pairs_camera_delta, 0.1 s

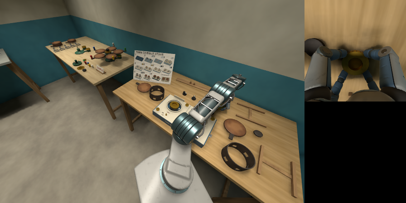R 579 32 907, 0 67 74, 98 -15 14, 68, tips 0 -43 156, 43 0 157, 0 44 157, -44 0 157. Base. Head -19 48. Camera 716, 0 -67 -74

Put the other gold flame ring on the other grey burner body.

position x=+0 y=-2 z=-3 grip=-14 thumb thumb_x=+0 thumb_y=+11 thumb_z=-3 index index_x=-19 index_y=+0 index_z=-6 middle middle_x=+0 middle_y=-19 middle_z=-6 ring ring_x=+19 ring_y=+0 ring_z=-6 | base forward=+0 left=+0 turn_left=+0.0 | head pan=-0.1 tilt=+0.0
